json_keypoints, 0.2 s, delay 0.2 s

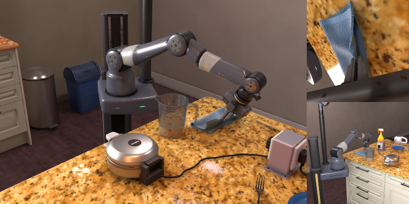R 467 383 35, -42 -26 -87, 75 45 -49, 4. Camera 1598 -189 682, -88 21 -43, 22 98 2
{"arm": {"points": [517.2, 413.3, 139.3, 458.4, 377.2, 40.4, 476.2, 388.0, 28.8]}}

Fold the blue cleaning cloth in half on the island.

{"arm": {"points": [525.2, 418.8, 134.1, 466.5, 382.9, 35.2, 481.3, 391.9, 25.2]}}
